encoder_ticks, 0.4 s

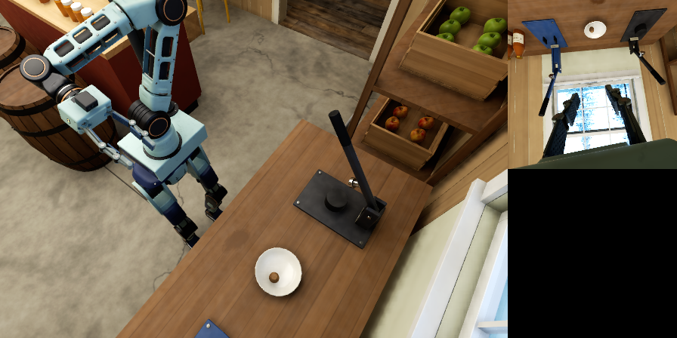R joints 97 -36 -3 135 63 97 68, 248 -155 494, 92 3 -40, -9 98 -15, 60. Torso joints 441. Camera 716 -279 1047, -33 39 -86, 80 60 -3
3156,1638,2010,3586,2764,3148,2816,60,441

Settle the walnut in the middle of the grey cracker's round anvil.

3112,1657,2105,3611,2770,3067,2643,60,440
